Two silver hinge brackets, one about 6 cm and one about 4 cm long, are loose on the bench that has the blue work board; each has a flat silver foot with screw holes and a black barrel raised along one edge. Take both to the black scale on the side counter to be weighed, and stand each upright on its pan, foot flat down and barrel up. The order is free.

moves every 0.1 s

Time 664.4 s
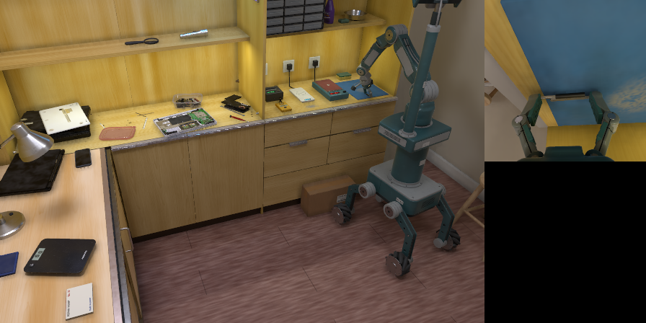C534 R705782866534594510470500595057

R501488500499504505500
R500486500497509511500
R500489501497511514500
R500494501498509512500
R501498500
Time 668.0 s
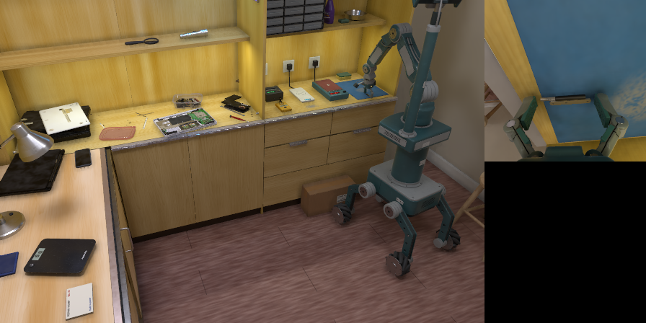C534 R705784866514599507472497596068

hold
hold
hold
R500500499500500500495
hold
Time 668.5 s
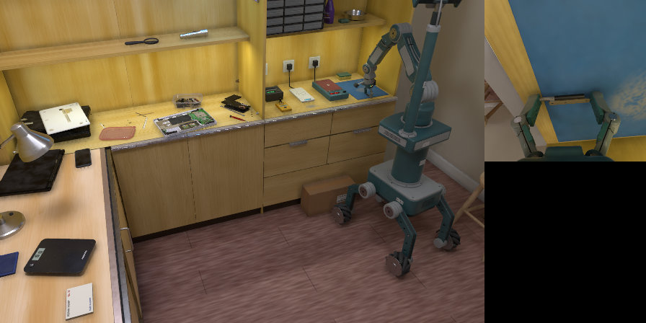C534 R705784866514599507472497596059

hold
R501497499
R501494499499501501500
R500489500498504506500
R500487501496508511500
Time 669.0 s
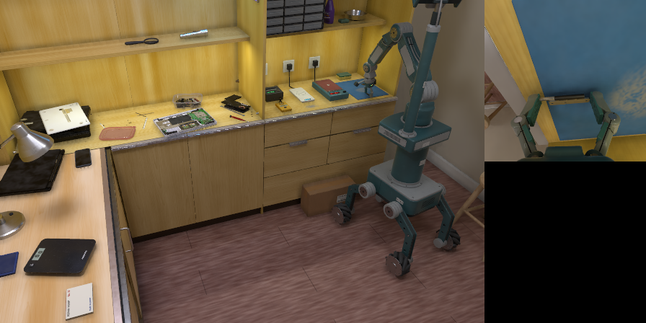C534 R705781866511599505474498597059

R500490501496510514500
R500493501497510514500
R500494500498509514500
R500494500498510515500
R500495501498510515500
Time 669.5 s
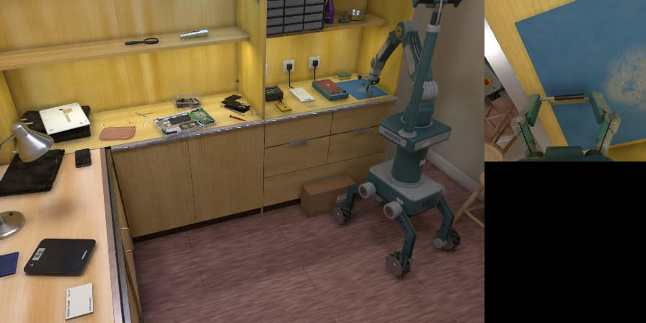C534 R705778867485599500494499600059

R500497501499510515500
R500498500500510515500
R499498500500510515500
R499498501501510514500
R500499500502510514500
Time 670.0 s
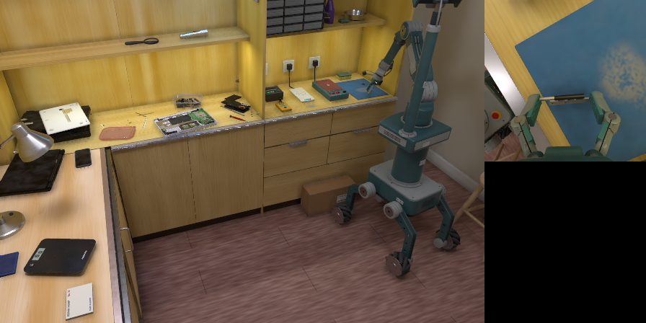C534 R704777867459591505513501599059

R500499500503510514500
R500498500503510515500
R499498501504510515500
R499499501504510514500
R499498501505510514500
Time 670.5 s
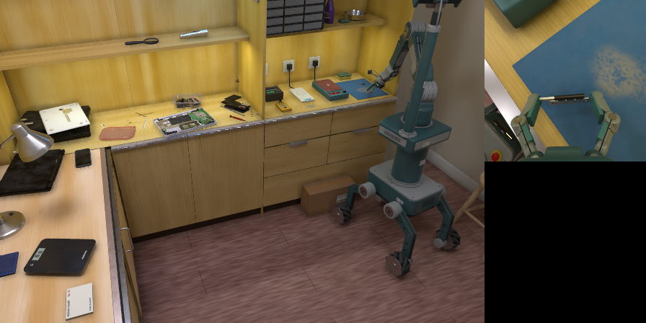C534 R703778868439577519531501595059

R500498500505510514500
R499499500506510513500
R499499501506510513500
R500498501507510513500
R499498500507510513500
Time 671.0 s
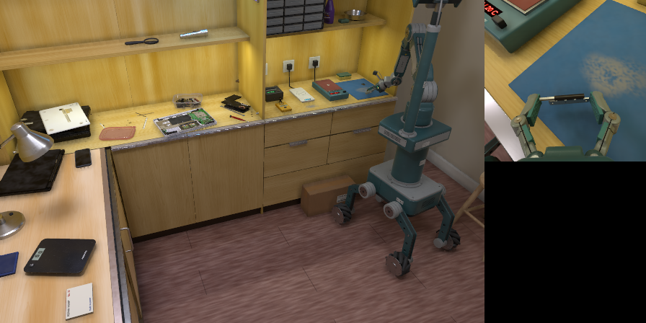C534 R703777868427556539548501588059

R499499501508510512500
R500499501508509512500
R500499500509506512500
R500500499509502512500
R500500500509500512500
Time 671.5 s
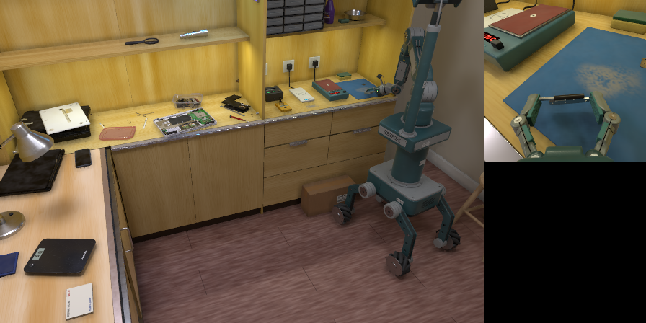C534 R703778869424532556559500581059

R500500500508500511500
R500500499505500507500
hold
hold
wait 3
R499499499
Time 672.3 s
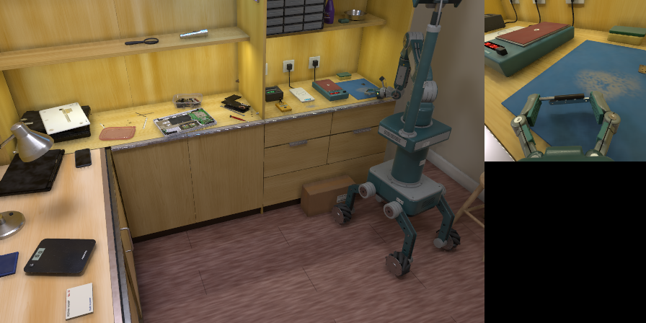C534 R703778869421520558559500581059

hold
hold
hold
R500498500500500501510
R500498500500500501509
hold
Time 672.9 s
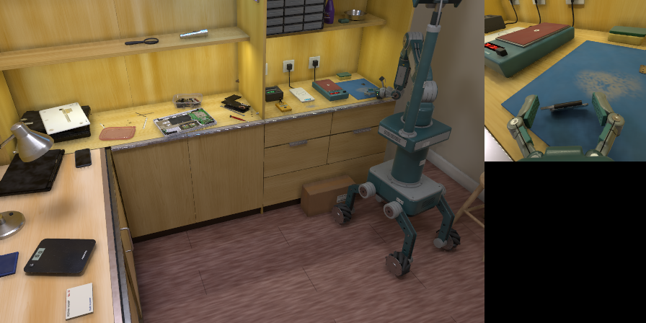C534 R702778869421519558559501581068

hold
hold
hold
R500498498497498493496
R500497498493497486500
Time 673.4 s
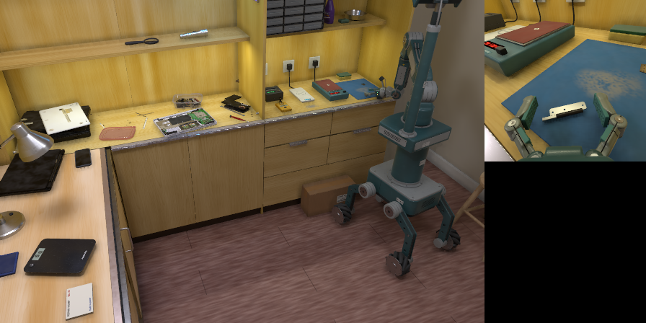C534 R702778869421523556558500581065

R500496498491497483500
R500496498491497483500
R500497497491497483500
R501497497491497483500
R500497497491497483500
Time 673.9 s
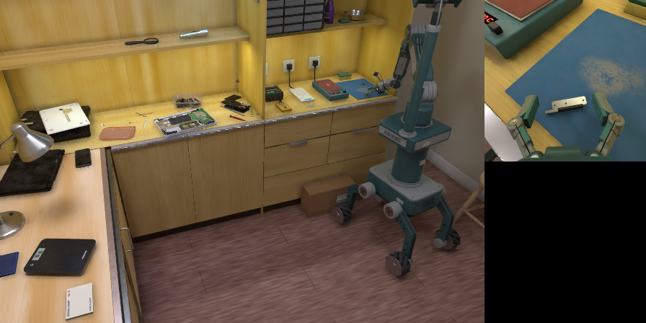C534 R702777868430556545552496585064

R500498497491497483500
R500501497491497483500
R501502497491497484500
R501502498491497484500
R501502498491497483500
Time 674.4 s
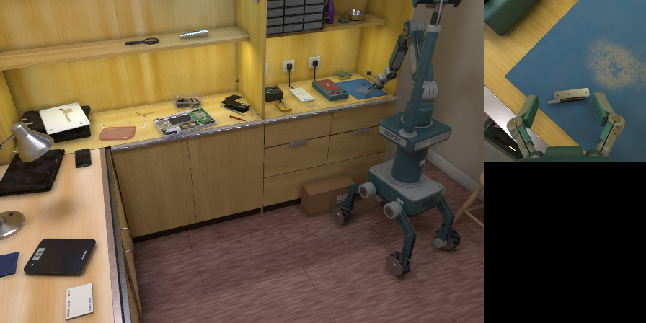C534 R703779867450581530546496589064

R500502498492497484500
R501502498492497486500
R501501498494498490500
R501500499498500495500
hold
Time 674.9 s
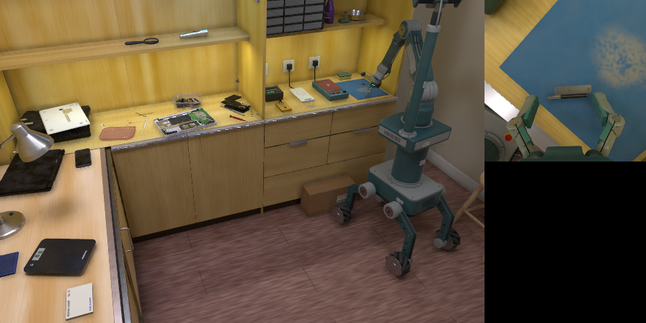C534 R703780867467593519542496591064

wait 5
R501498499
hold
R501499499
hold
hold
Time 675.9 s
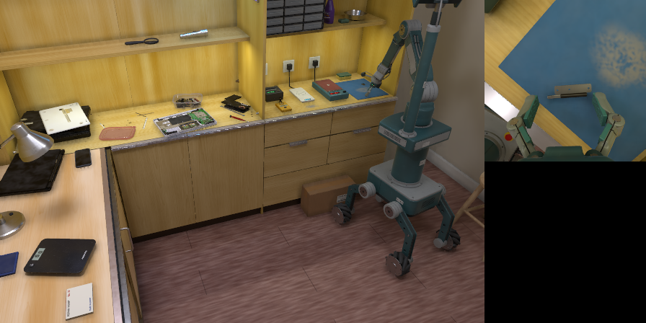C534 R703780867468593519542496591064

R500501500500499500500
R500503501
R500504501
R501504501
R501503500
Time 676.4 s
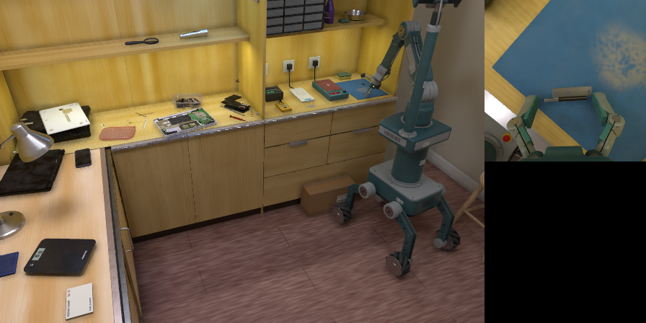C534 R703783867467593519541496591064

R500502499
R500501499
R500501499
R500498499
hold
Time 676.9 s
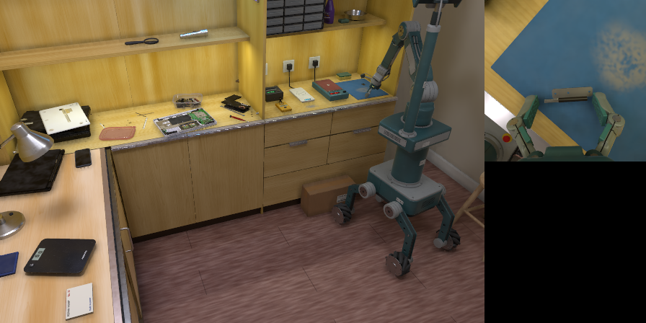C534 R703783867467593518541496591064

hold
hold
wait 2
R501497500
R501496500
R500496499
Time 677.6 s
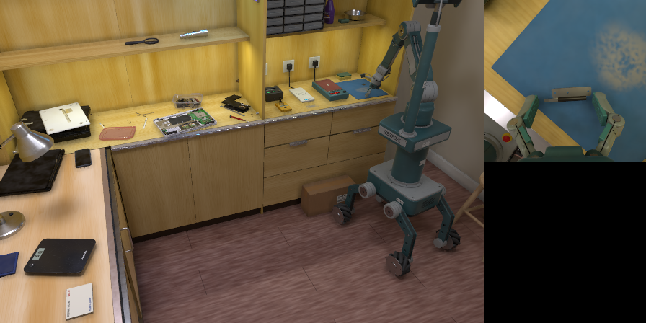C534 R703782867467593519541496591064

hold
hold
hold
R501499500499500500485
hold
hold
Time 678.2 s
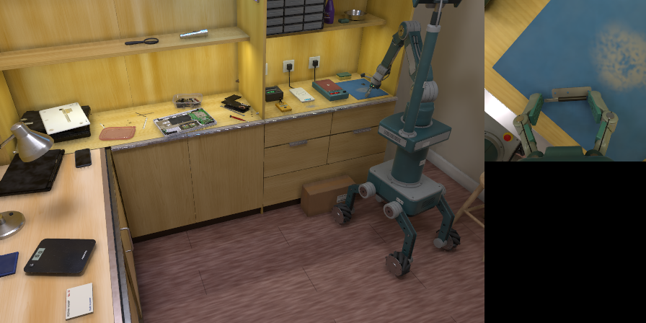C534 R703782867467593518541497591052

R500499499501500500494
hold
hold
hold
hold
R500489499
